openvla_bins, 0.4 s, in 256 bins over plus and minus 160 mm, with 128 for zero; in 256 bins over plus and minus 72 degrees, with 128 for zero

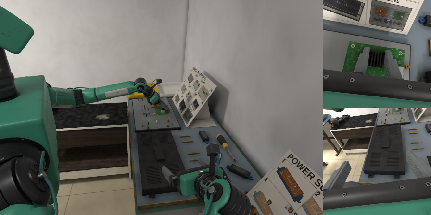R 66 176 636, -34 -9 94, 94 -13 32, 110. L 23 -3 1291, 68 59 43, 17 44 -88, 29. Base. Camera 684, 3 -89 -45

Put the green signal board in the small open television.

128 128 128 128 128 128 255 123 144 144 128 128 128 1 128 128 128
